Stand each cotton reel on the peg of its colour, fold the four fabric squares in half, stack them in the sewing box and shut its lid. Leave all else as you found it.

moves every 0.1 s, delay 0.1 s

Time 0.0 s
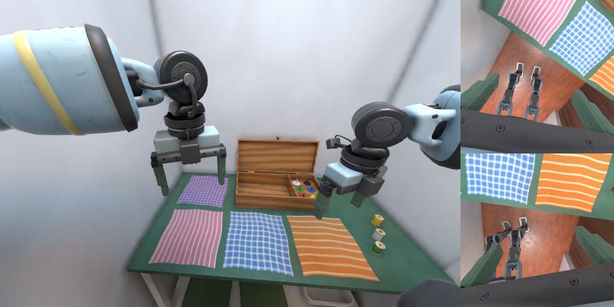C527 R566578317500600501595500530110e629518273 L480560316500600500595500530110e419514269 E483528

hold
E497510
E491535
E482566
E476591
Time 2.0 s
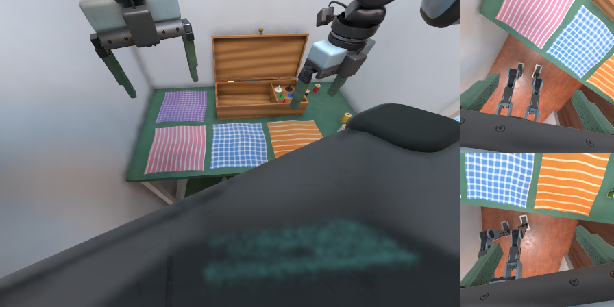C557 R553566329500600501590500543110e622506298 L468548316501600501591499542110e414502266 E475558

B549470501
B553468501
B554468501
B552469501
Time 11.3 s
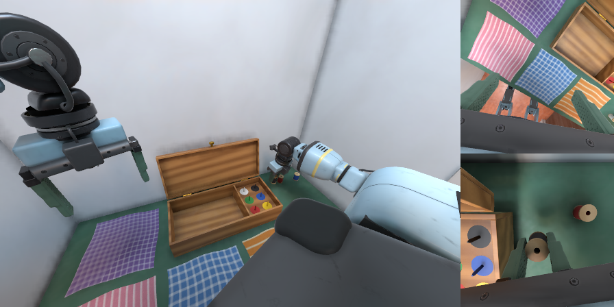C532 R553634395488598518583500556029e603584322 L444558299500600500574500567110e408512231 E458533

R476477491500508500500
R470485489500509500500
R467493488500510500500
R466504490500509500500
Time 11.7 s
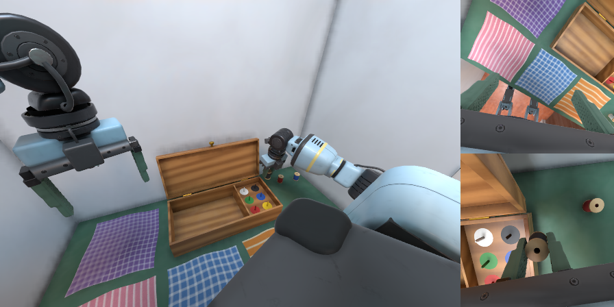C532 R540624390491598519590499543029e599584326 L444558299500600500574500567110e409512231 E458533

R468512494500507500500
R475513497500505501500
R485511499
R494506500500501500500
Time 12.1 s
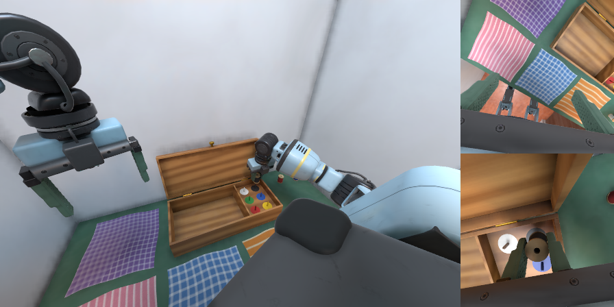C532 R529629388492598520593500536029e591591327 L444558299500600500574500567110e409512231 E458533

hold
hold
hold
R502500496
R503500493
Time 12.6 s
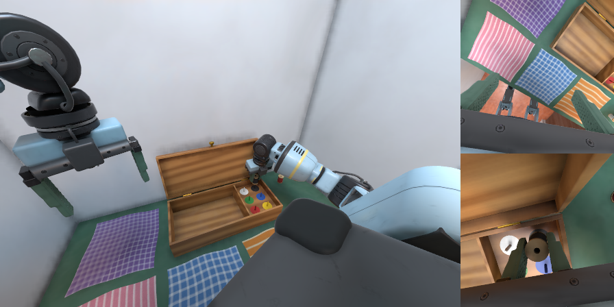C532 R529630388493598520594500535029e591591327 L444558299500600500574500567110e409512231 E458533

R502500494
hold
hold
hold
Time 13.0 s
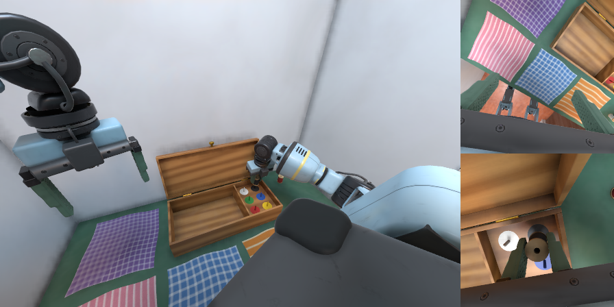C532 R530630386493598520594500535029e592591327 L444558299500600500574500567110e408512231 E458533

R499500501
R499501501
R500504500
R500506500
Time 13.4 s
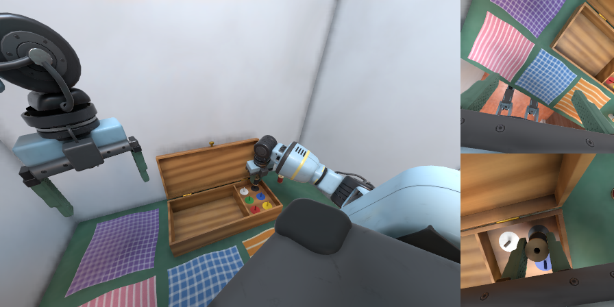C532 R529630386493598520594500535029e592591327 L444558299500600500574500567110e408512231 E458533

R500508500
R500510500
R500511500
R500510500
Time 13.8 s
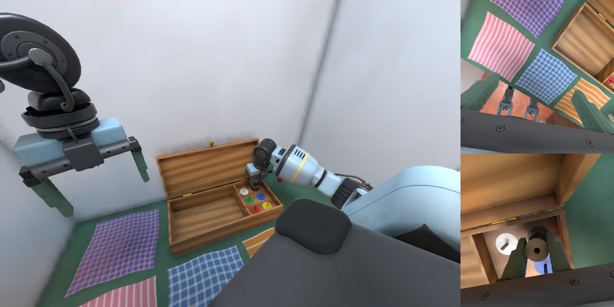C532 R529635386493598520594500535029e592592326 L444558299500600500574500567110e408512231 E458533

R500509500
R500507500
R500504500
hold
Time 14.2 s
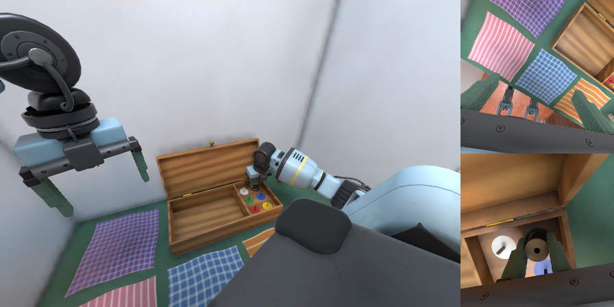C532 R529638387493598520594500535029e591593325 L444558299500600500574500567110e408512231 E458533

hold
hold
R500500499500500500515
hold
hold
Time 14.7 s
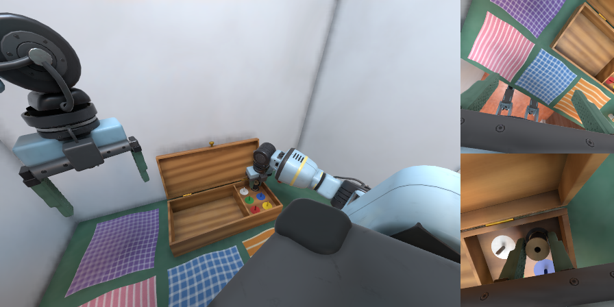C532 R529638386493598520594500535044e592593325 L444558299500600500574500567110e409512231 E458533

hold
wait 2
R500489501
R501478502
R506470505500502500500
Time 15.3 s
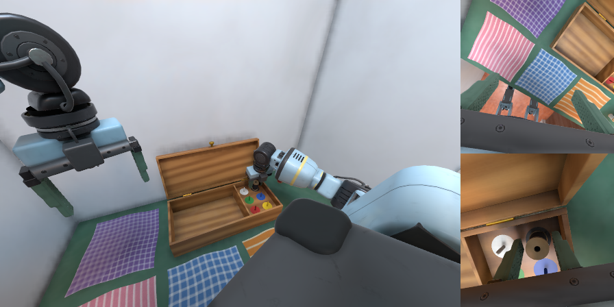C532 R530635387493598520594500535044e592592326 L444558299500600500574500567110e409512231 E458533

R514470510500503500500
R523478516500504500500
R531490520500506500500
R535498522500507500500
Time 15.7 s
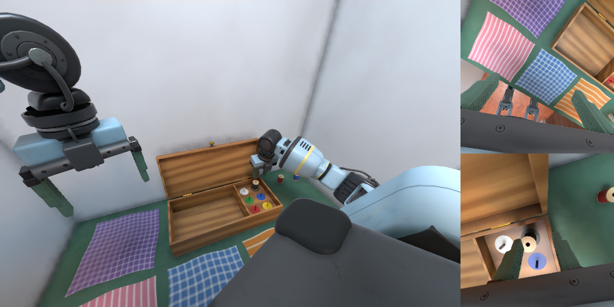C532 R536624391494598520595500531044e594587327 L444558299500600500574500567110e409512231 E458533

R536502523500507500500
R535506523500507500500
R534509522500507500500
R532514521500506500500
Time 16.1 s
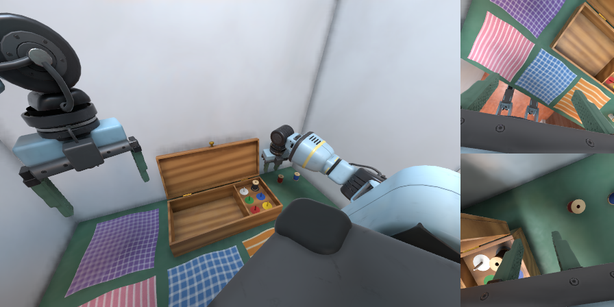C532 R551625401495598520598500521044e597583327 L444558299500600500574499567110e408512231 E458533

R531519520500505500500
R528525518500504499500
R524527515501504499500
R517523511501503500500
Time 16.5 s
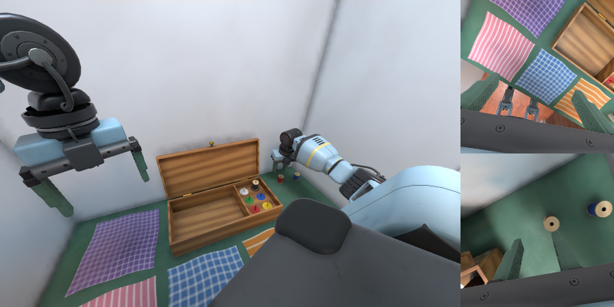C532 R566635411497598520599500513044e595585327 L444558299500600500574500567110e408512231 E458533

R511516507500502500500
R505507503
hold
hold
